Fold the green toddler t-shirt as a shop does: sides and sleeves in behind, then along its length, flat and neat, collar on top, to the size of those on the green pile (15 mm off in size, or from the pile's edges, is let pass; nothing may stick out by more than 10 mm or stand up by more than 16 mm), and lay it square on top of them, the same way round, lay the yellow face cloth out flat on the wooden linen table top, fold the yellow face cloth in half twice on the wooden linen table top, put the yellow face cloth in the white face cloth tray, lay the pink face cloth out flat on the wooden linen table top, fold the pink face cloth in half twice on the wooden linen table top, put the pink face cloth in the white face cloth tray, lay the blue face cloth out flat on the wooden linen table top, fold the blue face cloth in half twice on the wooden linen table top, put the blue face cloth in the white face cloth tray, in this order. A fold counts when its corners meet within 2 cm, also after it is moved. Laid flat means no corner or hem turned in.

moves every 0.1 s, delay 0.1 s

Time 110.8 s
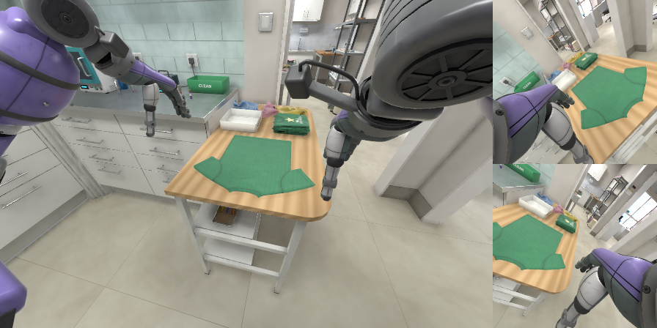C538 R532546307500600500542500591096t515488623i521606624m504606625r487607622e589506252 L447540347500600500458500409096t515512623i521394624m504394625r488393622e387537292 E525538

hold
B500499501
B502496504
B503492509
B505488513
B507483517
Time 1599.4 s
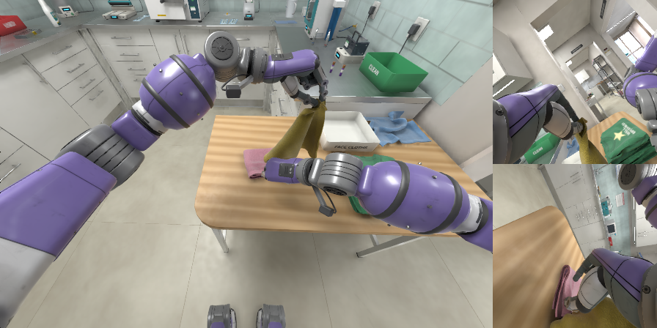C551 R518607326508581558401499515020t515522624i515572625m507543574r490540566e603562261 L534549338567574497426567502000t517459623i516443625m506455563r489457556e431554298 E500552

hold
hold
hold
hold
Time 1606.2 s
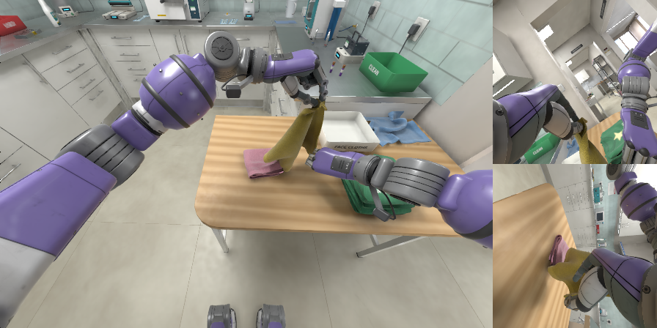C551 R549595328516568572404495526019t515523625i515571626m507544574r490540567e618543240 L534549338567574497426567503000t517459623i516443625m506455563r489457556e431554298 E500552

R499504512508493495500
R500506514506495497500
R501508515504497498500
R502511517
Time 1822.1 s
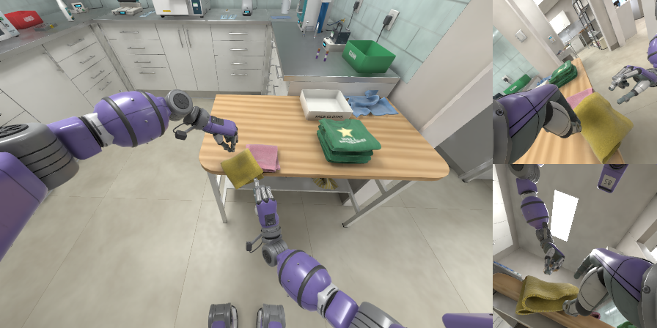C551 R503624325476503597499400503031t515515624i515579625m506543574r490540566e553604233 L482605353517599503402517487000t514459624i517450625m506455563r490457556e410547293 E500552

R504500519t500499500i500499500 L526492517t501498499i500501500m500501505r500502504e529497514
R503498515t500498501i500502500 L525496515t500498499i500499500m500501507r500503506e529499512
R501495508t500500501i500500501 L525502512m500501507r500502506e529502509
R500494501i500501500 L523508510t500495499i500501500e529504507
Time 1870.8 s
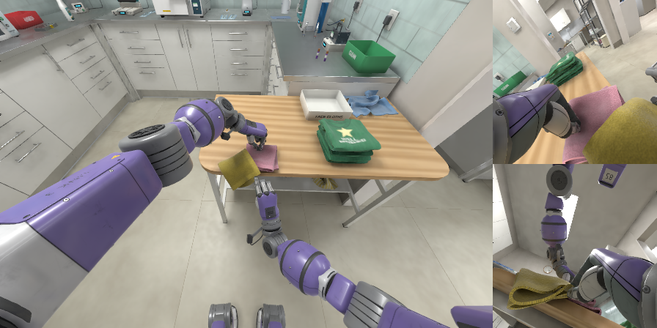C551 R503624330476504597500400504000t515537625i516553626m506544569r490540561e555602240 L507619367517599503402517487000t512459624i517451625m506455563r490457556e456553299 E500552

Rm500500497r500501497
Rm500500497
R500499501498500499500r500501498e507499500
R500495501494500498500m500501498
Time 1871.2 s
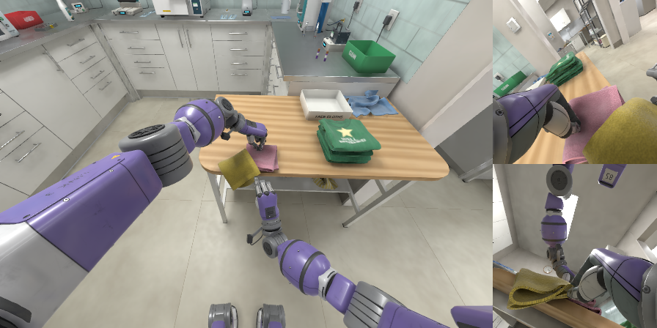C551 R503624330476504597500400504000t515537625i516553626m506544565r490541557e555602240 L507619367517599503402517487000t512459624i517451625m506455563r490457556e456553299 E500552

R501492500492500498500r500502499
R501490499491500497500m500501499
R501490500491500497500
R500489501490500498500
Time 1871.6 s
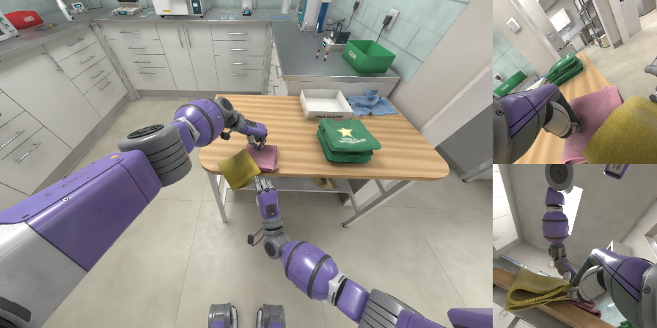C551 R503621330477514596497401513000t515537625i516553626m506545563r490543556e561602237 L507619367517599503402517487000t512459624i517451625m506455563r490457556e455553299 E500552

R500489502490500498500
R500488502491500498500
R500491501493499498500
hold
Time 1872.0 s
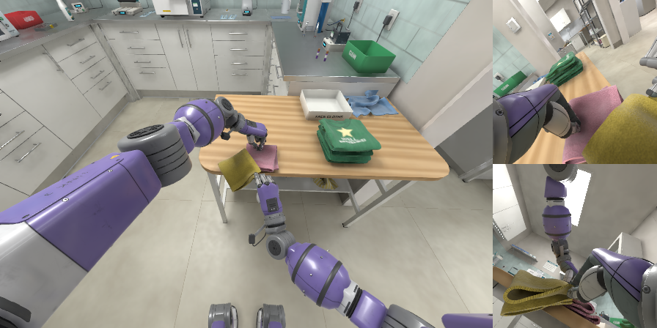C551 R504617331477529593493404528000t515537625i516553626m506545563r490543556e566601230 L507619367517599503402517487000t512459624i517451625m506455563r490457556e455553299 E500552

R500499500
hold
hold
hold
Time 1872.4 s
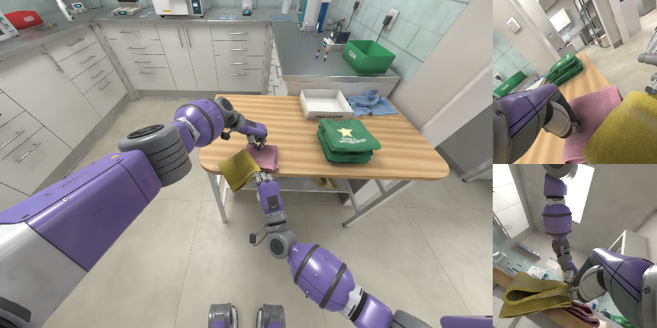C551 R503616331477531592492405530000t515537625i516553626m506545563r490543556e567601229 L507619367517599503402517487000t512459624i517451625m506455563r490457556e455553299 E500552

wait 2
L500490501500499501500
L500479500500498502500t503491497i501509496m500500502r500501502
L499472498500497502500t503500499i500498499m500501507r500501505
L499473497499497502500t503500500i500496500m500500508r500501507
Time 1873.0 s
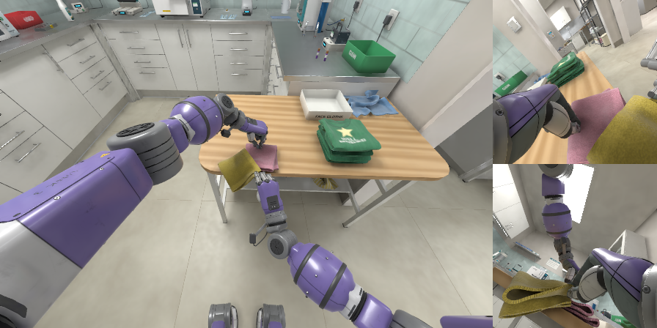C551 R503616331477531592492405530000t515537625i516553626m506545563r490543556e567601229 L507615367515599503402516485000t512459624i517451625m506455563r490457556e449552300 E500552

L497482496499497502500t503506500i499491500r500500507
L495491494499496502500t502504501i499495501m500500505r500501505
L493498493499496502500t501508500i499491500r500501504
L493498493499495501500t500503500i499496500r500501502
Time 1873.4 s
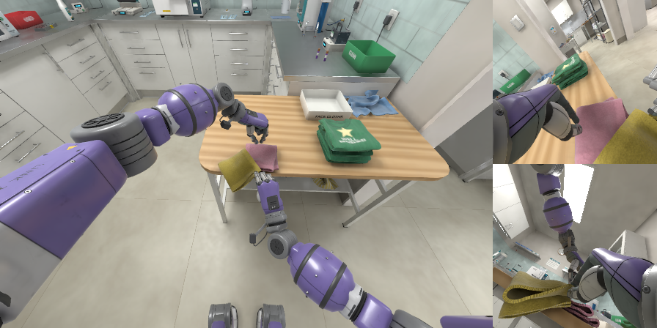C551 R503616331477531592492405530000t515537625i516553626m506545563r490543556e567601229 L506608365512599502403512480000t515463624i516443625m506455572r490459564e438549301 E500552

L494498494499495501500t500508500i499492500
L494499493499495502500t500503500i499497500
L494498493499496502500t500507500i500493500e486491500
L493499493500496502500t500502500i500498500
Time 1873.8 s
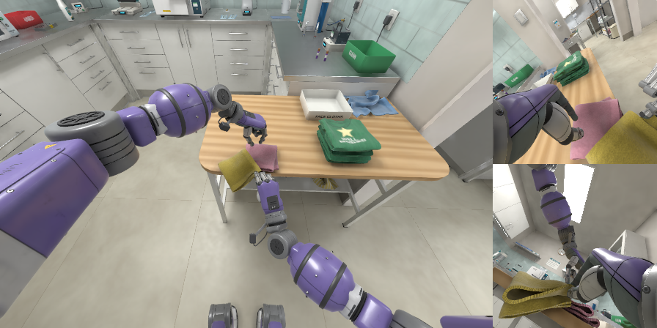C551 R503616331477531592492405530000t515537625i516553626m506545563r490543556e567601229 L503607362510600502404510473009t515470624i515436625m507456574r490460566e431547300 E500552

L493498494500496502500t500507500i500493500
L493498493499495502500t500503500i500497500
L493498494499495502500t500508500i500493500
L494498493499496502500t500503500i500498500
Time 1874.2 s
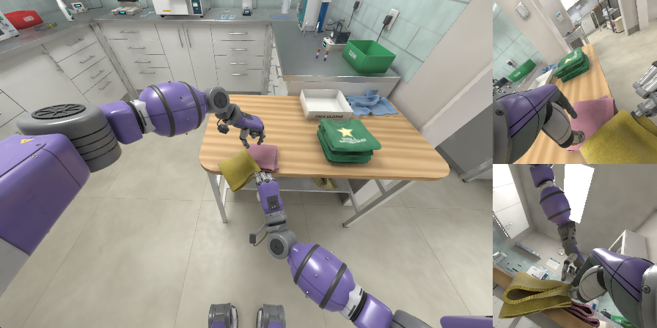C551 R503616331477531592492405530000t515537625i516553626m506545563r490543556e567601229 L500606359506600502406507466018t515476624i515430625m507456574r490460566e424543300 E500552

L494498493499496502500t500507500i499493500
L494497493499495502500t500502500i499498500
L493499493499495502500t500507500i500493500
L493499494499496502500t500502500i500498500
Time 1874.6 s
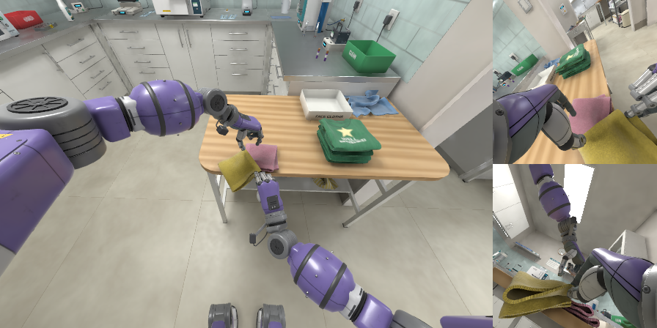C551 R503616331477531592492405530000t515537625i516553626m506545563r490543556e567601229 L497605356503600501408503460027t515482624i515425625m507456574r490460566e420540299 E500552

L493498494499496502500t500507500i500493500
L494499494500496502500t500511500i500490500
L496505496500497501500t500515500i500485500
L498511499t500515500i500485500
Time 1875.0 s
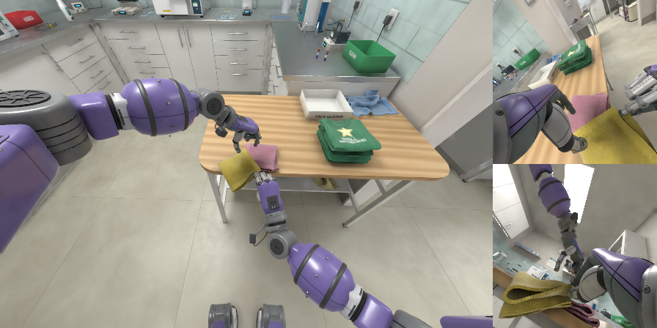C551 R503616331477531592492405530000t515537625i516553626m506545563r490543556e567601229 L495605354501600501411501455041t515491624i515415625m507456574r490460566e417538298 E500552

L500515500
L501515500
L500515500e504506500
L500514500e504505500
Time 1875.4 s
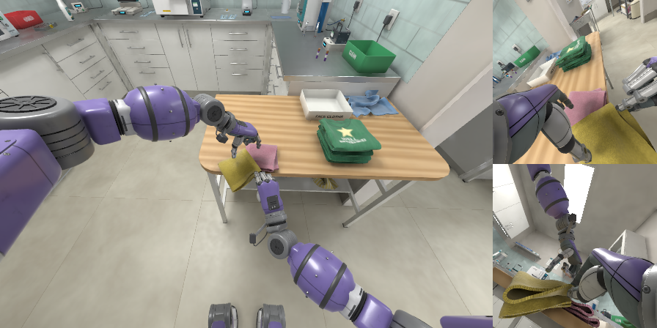C551 R503616331477531592492405530000t515537625i516553626m506545563r490543556e567601229 L494610354501600500411501454060t515504624i515402625m507456574r490460566e418540298 E500552

L500511500
L500509499
L500506500
L500506500
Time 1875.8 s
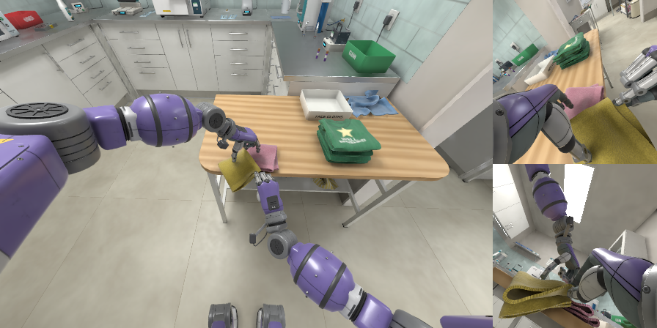C551 R503617331477531592492405530000t515537625i516553626m506545563r490543556e567601229 L494615354501600500411501455060t515504624i515402625m507456574r490460566e419543298 E500552

L500506500
L500506500
L500506500
L500506500
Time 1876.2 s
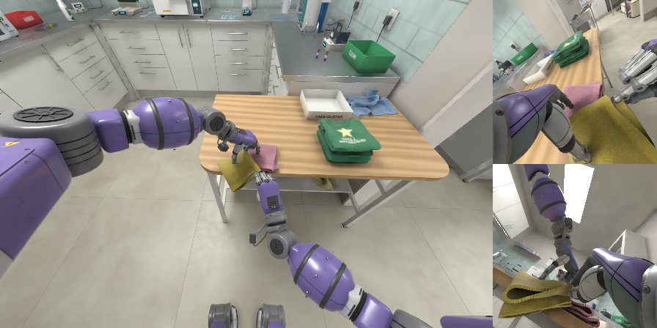C551 R503616331477531592492405530000t515537625i516553626m506545563r490543556e567601229 L494617354501600500411501455060t515504624i515402625m507456574r490460566e420544298 E500552

L500506500
L500506500
hold
L500503500t501500500
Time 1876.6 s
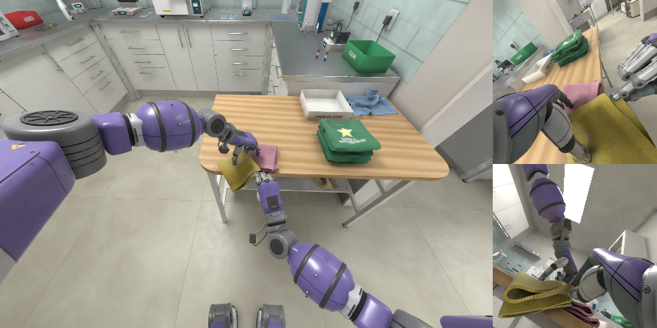C551 R503616331477531592492405530000t515538625i516553626m506545563r490543556e567601229 L495619354501600501411501455060t515504624i515402625m507456574r490460566e421546298 E500552

hold
Li501500500
Li501500500
R500499503499500500500 L499503502
R500499505 L499503505
R500499507499500500500 L500502506
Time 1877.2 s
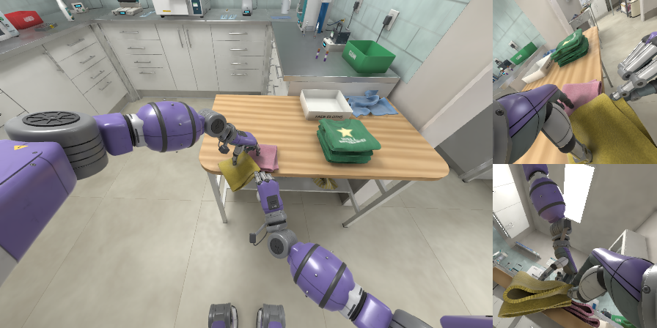C551 R503616332477531592492405530000t515538625i516553626m506545563r490543556e566601230 L494620355501600501411501454061t516505624i516403625m507456574r490460566e421546298 E500552

R500500507 L500502507i499500500
R500500507499500499500 L500502507t498498500
R500500506 L499503507
R500499507499500500500 L499503507
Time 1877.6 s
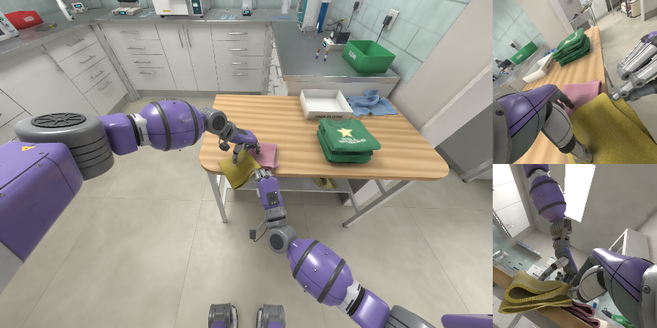C551 R503616334477533592492405531000t515538625i516553626m506545563r490543556e566601231 L495620357501600500411501454061t516505624i515403626m507456574r490460566e423547298 E500552

R500499507498500500500 L499503507t498498501
R500500507 L500502507
R501500506 L499502507t497498501i499499500
R501500507499500500500 L499503507
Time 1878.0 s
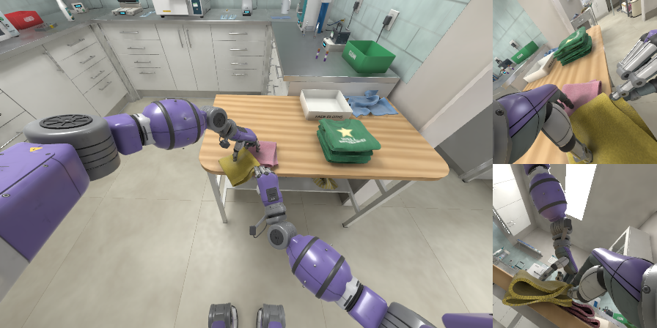C551 R503616336477534591492406533000t515538625i516553626m506545563r490543556e565601232 L495620360501600500411501455060t516505625i515403626m507456574r490460566e425548299 E500552

R500499507 L499503507
R499500507499500499500 L500503506t498498500
R500500507499501499500 L499503507
R500500507 L499503507
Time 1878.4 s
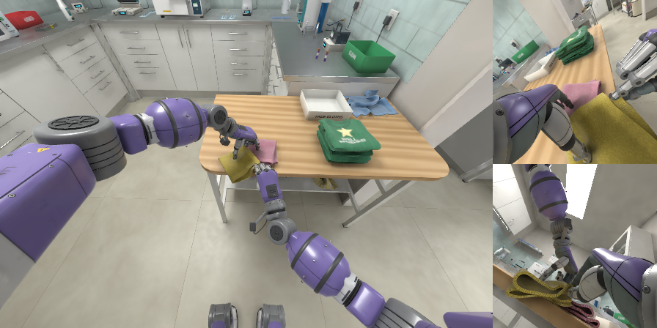C551 R504616339477535591491406534000t515538625i516553626m506545563r490543556e565601234 L495620362501600500411501455060t515504625i515403626m507456574r490460566e427549299 E500552

R500499506499500500500 L499503507t498498500
R500499506 L500503506
R500499507498500500500 L500503507
R500500507 L499503507
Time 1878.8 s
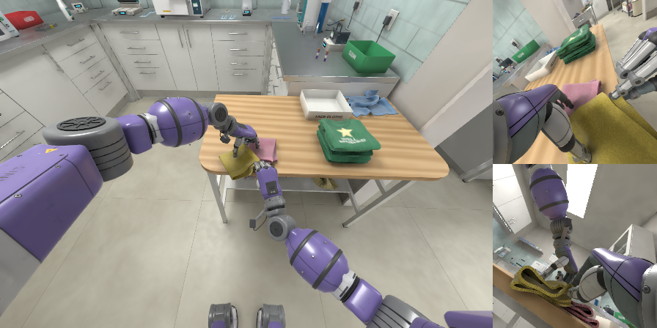C551 R504616342478536590491407535000t515538625i516553626m506545563r490543556e564601235 L495620365501600500411501455060t514504624i515403626m507456574r490460566e429550300 E500552

R500500507 L499503507t499498499i499500499
R500500507499500500500 L499503507
R500499507 L499503507499500500500
R500500507499500499500 L499503507
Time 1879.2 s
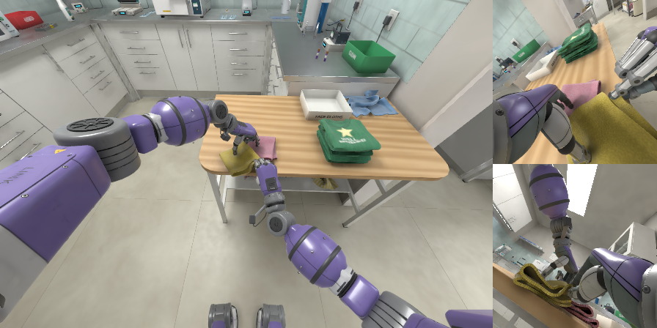C551 R504615345478538590491408537000t515538625i516553626m506545563r490543556e562602237 L494620368501600500411501455059t514503624i514403625m507456574r490460566e433551300 E500552

R501500506499500499500 L500503506t500498501
R500500506498500500500e501499505 L500502506
R500499507e501499506 L500502507t499499501i500499500
R500499507 L499503507t499499501i500499501
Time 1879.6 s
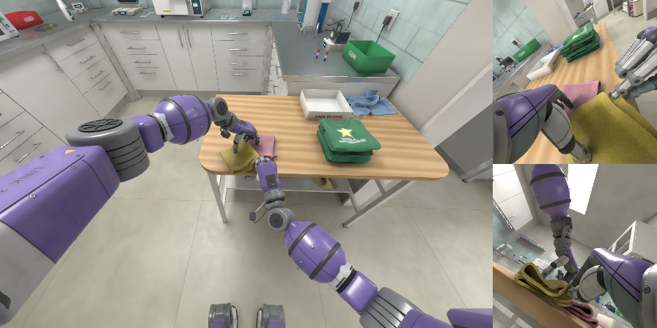C551 R504615347478540589491408539000t515538625i516553626m506545563r490543556e562601238 L495620370501600500411501455059t515503624i514403625m507456574r490460566e436551300 E500552

R500500506499500500500 L499502507
R500500504 L499495504
L500489502
L499484501i501500500
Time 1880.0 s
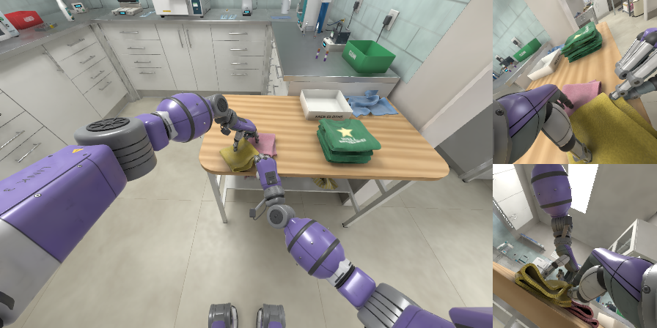C551 R504615349478541589491409540000t515538625i516553626m506545563r490543556e562601240 L494618372501600500411500455060t515503625i515402626m507456574r490460566e439551301 E500552

L499482500e490486503
L493481497t500501500i500501500
L486481494
L482482493
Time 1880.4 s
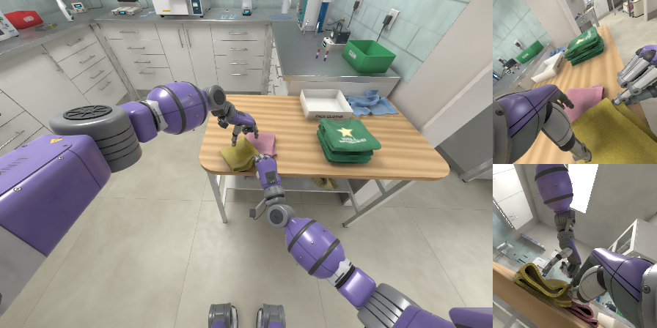C551 R504615349478541589491409540000t515538625i516553626m506545563r490543556e562601239 L492611371501600500411500455059t514503625i515403626m507456574r490460566e434546301 E500552

L482482494
L489489495
hold
hold
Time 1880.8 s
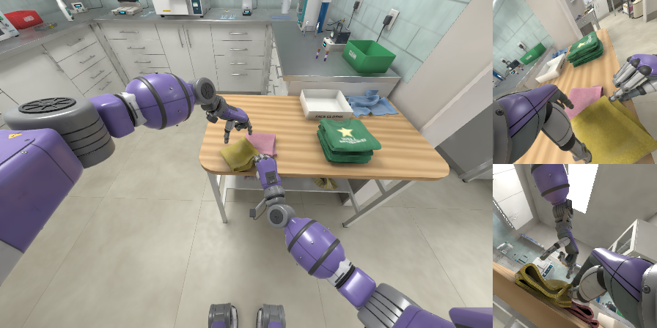C551 R504615349478541589491409540000t515538625i516553626m506545563r490543556e562601239 L487605369501600500411501454060t514504625i515403626m507456574r490460566e425542300 E500552

hold
hold
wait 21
R500497501500499500500 L497499500
R499494502501498500500 L493497499t501501500
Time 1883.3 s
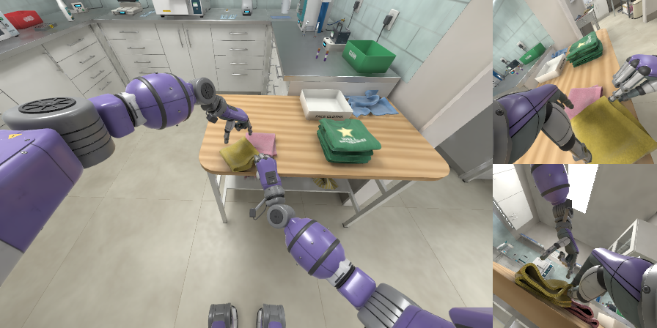C551 R504615349478541589491409540000t515538625i516553626m506545563r490543556e562601239 L487605369501600500411500455060t514504625i515403626m507456574r490460566e425542300 E500552

R499491503501498500500 L491495499501501499500m500501499r500500499
R499490503501498500500 L491495498t500497500i500503500m500501500r500501500
R499490504501497500500 L489495497r500501500
R499490505502497500500 L489495496500500499500i500503499r500500501
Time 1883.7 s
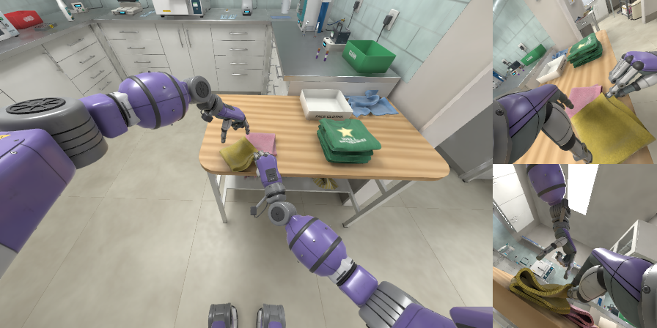C551 R503611350475540588489408538000t515538625i516553626m506545563r490543556e564600241 L483603368502600501411502455057t515503625i515405626m507457574r490460566e420541299 E500552

R499490506501496500500 L488495496501500499500t500498499i500502499r500499500
R499489507501496500500 L489496494501501499500t500498500i500503500
R499488508501495500500 L489495493501501499500t500497499
R499490508500495500500 L491496492t500499500i500503500
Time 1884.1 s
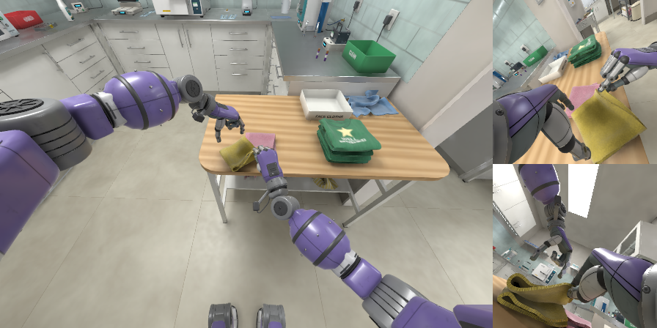C551 R503607352471538588488408536000t515538625i516553626m506545563r490543556e565599244 L479601367503600502410503456053t515500625i515408625m507457574r490460566e415540297 E500552

R499489510500495500500 L493498491500501498500i500502500m500500499r500500499
R499490511500494500500 L495499490500501498500t500496500i500503500m500499500r500501500
R499491512500494500500 L496500489501501498500i500505500
R500492513500494500500 L497500487501501498500t500493500m500500501r500500501e486498492
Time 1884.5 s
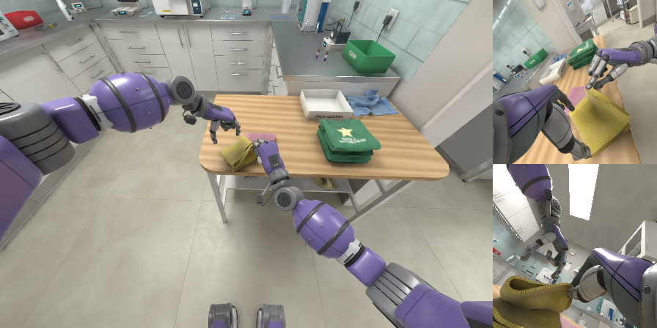C551 R502603356465538586485407535000t515538625i516553626m506545563r490543556e568597249 L476600363505600502410505457049t515498624i515411625m507457574r490460566e410540294 E500552

R499493512500494500500 L496501485501501497500i500505500e485498491
R500494512500494500500 L496501484501501497500t500493500i500505500
R499497511500494500500 L496503484501501497500t500496500i500505500
R500498511500493500500 L496503483501501497500t500494500i500505500
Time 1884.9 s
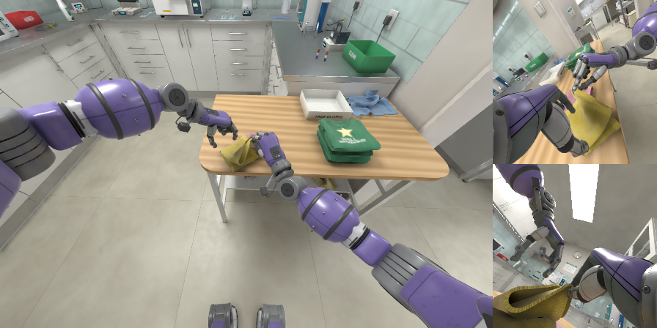C551 R501601361458538582482407533000t515538625i516553626m506545563r490543556e572592257 L475601357508600504410509458039t515491624i515418625m507457575r490460567e404540291 E500552

R500498511500493500500 L496502484501501497500t500491500i500505500
R501499510500494500500 L497502485501501498500t500490500i500505500
R500499510500494500500 L500502486t500492500i500505500
R501499510499494500500 L502503485500501499500t500497500i500505500
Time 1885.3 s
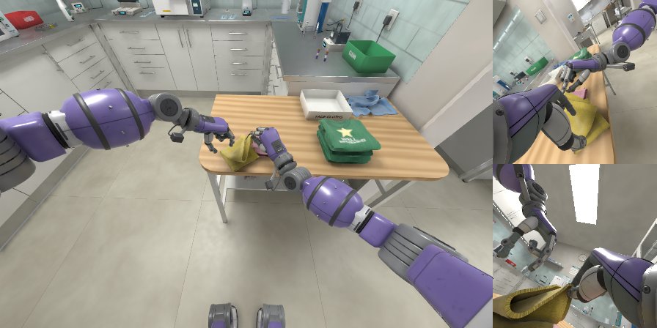C551 R501600365450538578479407531000t515538625i516553626m506545563r490543556e575586265 L474602351512599506410513460026t515481624i515424625m507457575r490460567e398541286 E500552

R501499510499494500500 L505504485t500497500i500505500
R500500509500495500500 L506505487t500496500i500505500
R500499509500495500500 L508504490t500496500i500505500
R500500509500495500500 L508505493t500495500i500505500
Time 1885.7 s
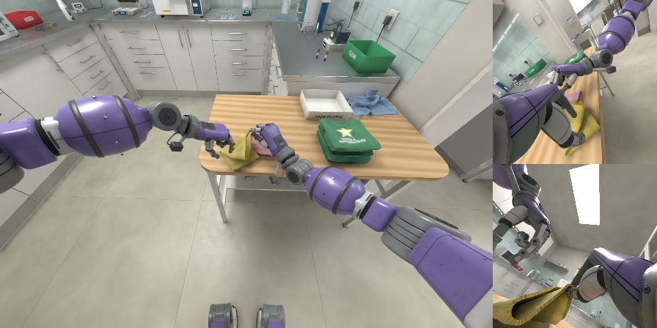C551 R501600369444538574477407530000t515538625i516553626m506545563r490543556e576580272 L475603345513599506409514460018t515476625i515430626m507457574r490460567e396542284 E500552

R501500509500495500500 L508505496t500495500i500506500
R500502508500496500500 L508506498t500495500i500505500e504499504
R500503508500496500500 L508505500t500499499i500502499m500500499r500500499
R500504507500497500500 L507505501t500499499i500502499
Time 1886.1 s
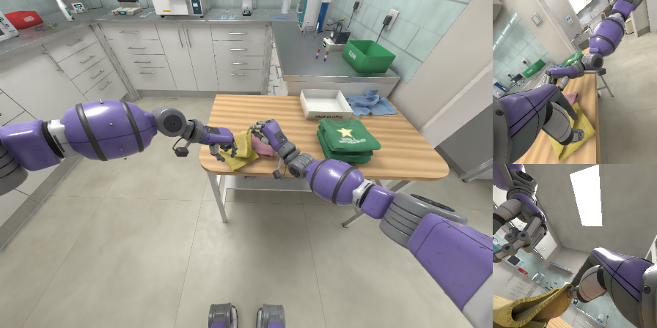C551 R501600372439538570475407528000t515538625i516553626m506545563r490543556e575576277 L478605343513599506409514460009t515471625i515436626m507457574r490460567e397542285 E500552

R501503507500497500500 L507504502t500499500
R500503505500497500500 L506505501i500501500
R501502503 Lm500500499r500500499
hold
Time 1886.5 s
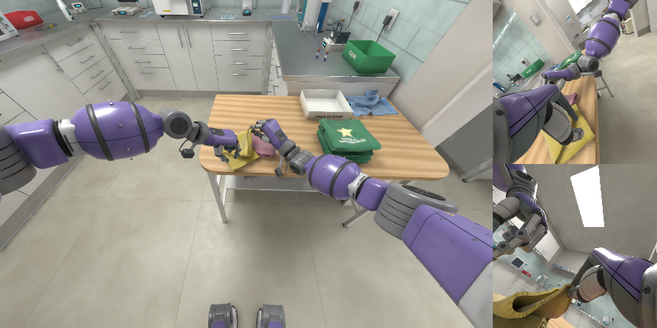C551 R501601375436537567474407527000t515538625i516553626m506545563r490543556e572574281 L482607343513599506409514460007t515469624i515439625m507457574r490460566e399543287 E500552

R500500500 Lr500500499
hold
hold
hold
R499499504500499500500 L504503503499497502500
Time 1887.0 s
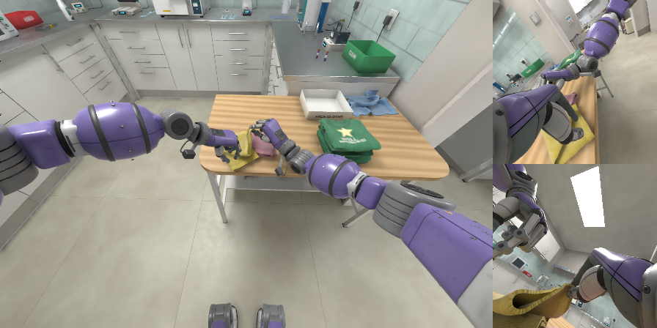C551 R501601375436538567474407527000t515538625i516553626m506545563r490543556e572574281 L481607343513599506409514460007t515469624i516439625m507457573r490460565e399543287 E500552

R498497507500498500500 L508505505498495503500t500501500i500499501
R498495508500497500500 L510506507498494504500i500497501m500500501r500500501
R498496508499497500500 L509506507498494504500t500503500i500496500
R498496508499497500500 L509506506498493504500
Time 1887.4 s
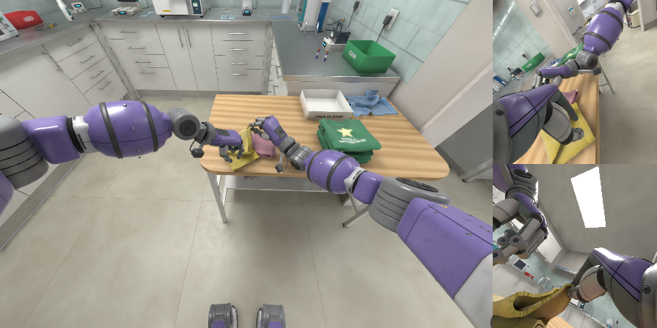C551 R500600378433538564473407526000t515538625i516553626m506545563r490543556e569572284 L485610346508600504412509453009t515470624i516436626m507457574r490460565e404542290 E500552

R498497507500497500500 L509507506498493504500i499498500r500500501
R499498504 L509506506498494504500t500502500i499497500
R500499502500499500500 L509507506499494504500t500502500
L506509504e511499506
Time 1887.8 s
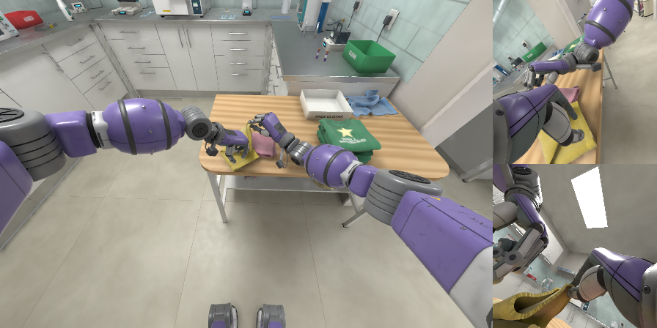C551 R500599380432538562472407526000t515538625i516553626m506545563r490543556e567570286 L488612348503600501416503446013t515472624i515434625m507456574r490460566e408541293 E500552

L503512501
L500513500500500500500
L499514500
L500509500
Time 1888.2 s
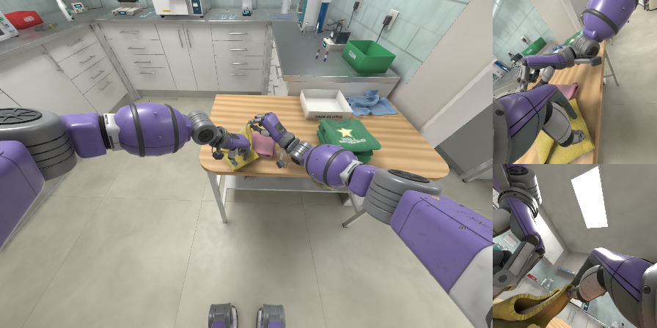C551 R500599380431538562472407526000t515538625i516553626m506545563r490543556e567570287 L489617348501600501417502444014t515474624i515433625m507456574r490460566e411543295 E500552

L500506500
L500504500
L500504500
L500503500
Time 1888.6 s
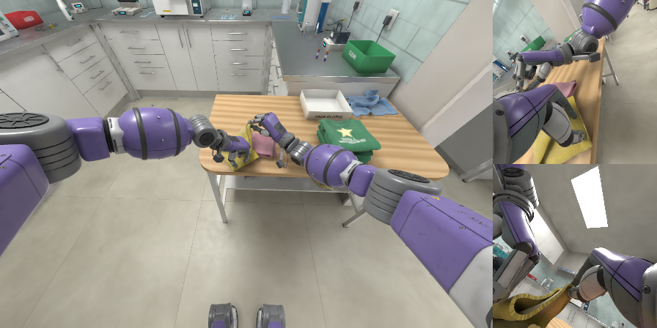C551 R500599380431538562472407526000t515538625i516553626m506545563r490543556e567570287 L489620349501600501417502444014t515474624i515433625m507456574r490460566e412544295 E500552

hold
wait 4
R499499500
hold
Lt500501500
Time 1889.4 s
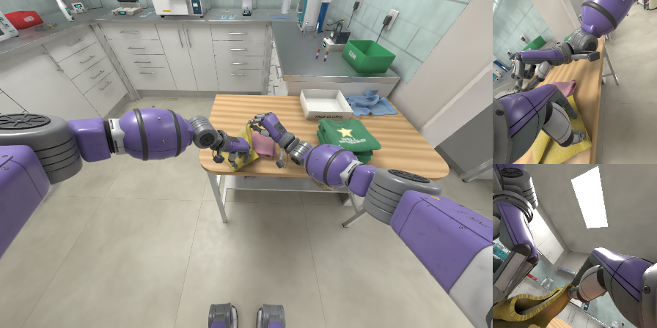C551 R499599380431538562472407526000t515538625i516553626m506545563r490543556e567570287 L489620349501600501417502444014t515473624i515433625m507456574r490460566e412545295 E500552

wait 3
L500501500
Lt501501500
L500502500
hold
hold
L500501500t500501501
hold
L500502500
hold
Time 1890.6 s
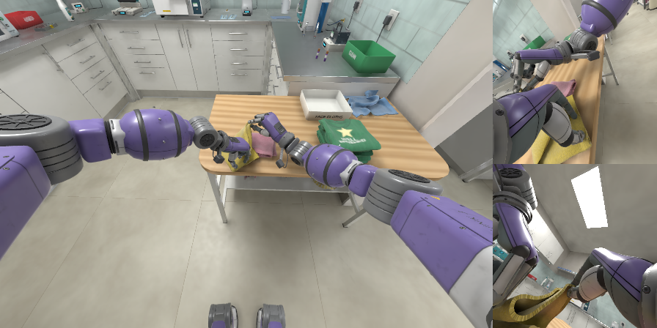C551 R500599380431538562472407526000t515538625i516553626m506545563r490543556e567570287 L489621349501600501417502444014t515474625i515433625m507456574r490460566e412545295 E500552

Lt500497499i500501500
L499502499t500493498i501505499m500500499r500500499
L498502499t501489497i502509498m500500497r500500497
L498501498t501489497i502510497
L498501498i501507498m500500497r500500497
Lm500500497r500500497
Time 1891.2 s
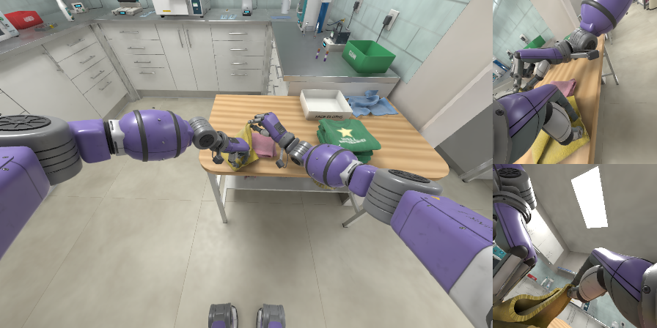C551 R500599380431538562472407526000t515538625i516553626m506545563r490543556e567570287 L488621348501600501417502444002t516465622i517440624m507456571r490460564e412545294 E500552

L498502499m500500497
Lt500497500i500503500m500500497r500500497
L498501499m500500497
Lt500497500i500504500m500500497r500499497
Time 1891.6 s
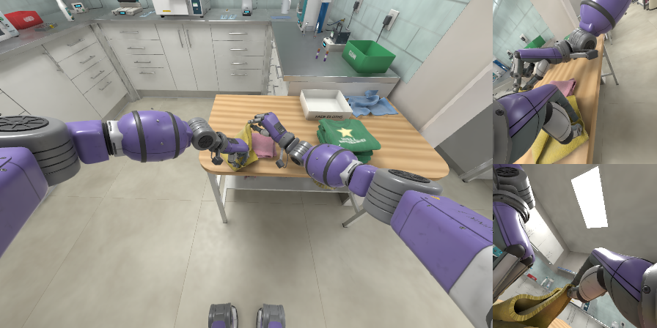C551 R499599380431538562472407526000t515538625i516553626m506545563r490543556e567570287 L488621348501600501417502444000t516462622i517442623m507456568r490460560e411545294 E500552

L499502500t500496499i500505499m500500497r500499497
Lt501495499i501506499
Li501506498m500499498r500499498
Lt501494498
Lt500495499r500498499
